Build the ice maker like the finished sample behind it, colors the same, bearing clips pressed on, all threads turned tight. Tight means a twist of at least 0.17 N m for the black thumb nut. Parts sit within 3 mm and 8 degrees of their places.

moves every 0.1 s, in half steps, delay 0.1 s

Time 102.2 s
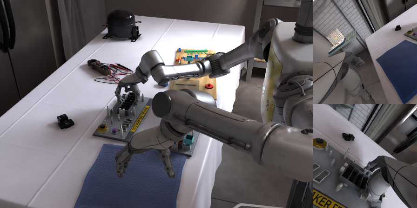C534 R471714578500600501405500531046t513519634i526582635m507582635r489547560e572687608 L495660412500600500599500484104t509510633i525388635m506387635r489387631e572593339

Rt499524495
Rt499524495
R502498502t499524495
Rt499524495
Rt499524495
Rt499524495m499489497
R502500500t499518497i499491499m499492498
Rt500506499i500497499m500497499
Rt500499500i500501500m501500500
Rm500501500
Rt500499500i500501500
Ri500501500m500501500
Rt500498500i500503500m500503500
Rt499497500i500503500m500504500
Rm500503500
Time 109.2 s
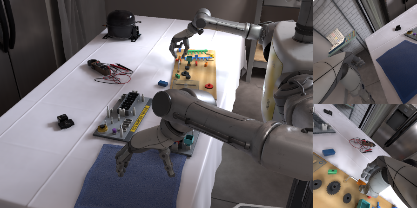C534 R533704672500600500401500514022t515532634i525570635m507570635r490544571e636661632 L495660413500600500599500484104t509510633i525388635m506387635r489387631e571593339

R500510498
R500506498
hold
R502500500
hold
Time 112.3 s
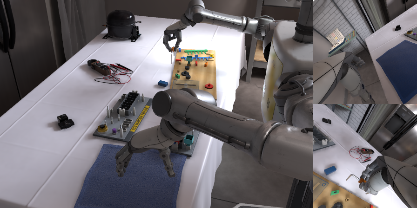C534 R520687657500600500402500517007t517539634i525562635m507561635r489547560e631655635 L495660412500600500599500484104t509510633i525388635m506387635r489387631e571593339

R418492392498504500500t501520493
R417496394498506502500t501520493m499490496e412528496
R417498394t501520493e403536489
R417498394500504502500t501520493
R417496394500504500500t501520492
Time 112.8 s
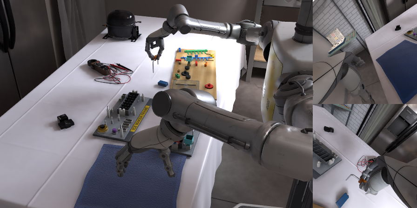C534 R498686630501600500402501522007t517539634i525562635m506561636r489547560e610660635 L495660413500600500599500484104t509510633i525388635m506387635r489387631e571593339

R418496392500504500500t501520492
R418498392500504502500t501520492
R417498394500506502500t501519493
R417498396t501519493
R419498396498504500500t501519493
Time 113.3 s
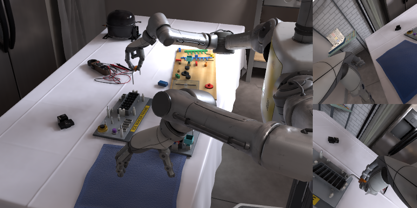C534 R476686602501600500404501526007t517539634i525562635m506561636r489547560e581667627 L495660412500600500599500484104t509510633i525388635m506387635r489387631e571593339

R423500401498504500500t501519493
R429508412500504502500t501519493
R442522425500504502500t501519493
R465540452t501519493
R486550478t501519493
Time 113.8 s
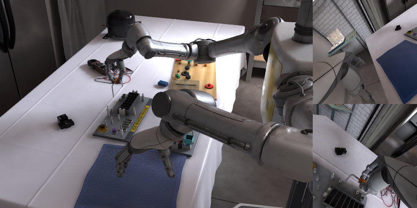C534 R458689579502600499405502530007t517539634i525562635m506561636r489547560e556671611 L495660412500600500599500484104t509510633i525388635m506387635r489387631e572593339

R498546496t500519493
R502534502t500519493
R504520504t500519493
Rt500519493
Rt500519493
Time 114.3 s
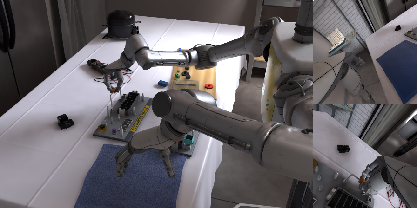C534 R456699578501600499405501530007t517539634i525562635m506561636r489547560e557676607 L495660412500600500599500484104t509510633i525388635m506387635r489387631e572593339

Rt500519493
Rt500519493
R502498500t500519493
Rt500519493
Rt500519493
Rt500519493
Rt500519493
Rt500519493
Rt500519493
R502498502t500519493
Rt500519493
R504498502t499519493
R504498502t499519493
Rt499519493
Rt499519493
R502502500t499519493
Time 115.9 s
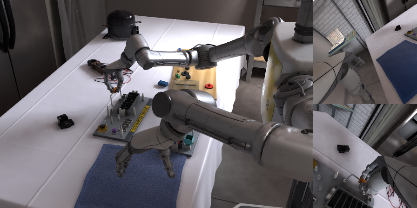C534 R457698578501600499405501530007t517539634i525562635m506561636r489547560e557676607 L495660412500600500599500484104t509510633i525388635m506387635r489387631e572593339

R500506500500500498500t499519493
R500510500t499519493
R500510500t499519493
R502510500t499519493
R504510502t499519493
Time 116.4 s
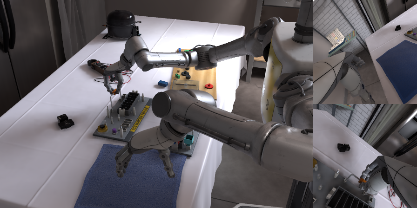C534 R456701578502600499405502530007t517539634i525562635m506561636r489547560e557676607 L495660412500600500599500484104t509510633i525388635m506387635r489387631e572593339

R504510502t499519493
R502512500t499519493
R502518500t499519493
R502498502t499519493
Rt499519493
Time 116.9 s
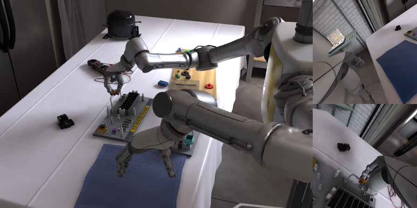C534 R456702578501600500405502530006t517539634i525562635m506561636r489547560e557677607 L495660412500600500599500484104t509510633i525388635m506387635r489387631e572593339

Rt499519493
Rt498519493
Rt498519493
Rt498519493
R502496500t498519493
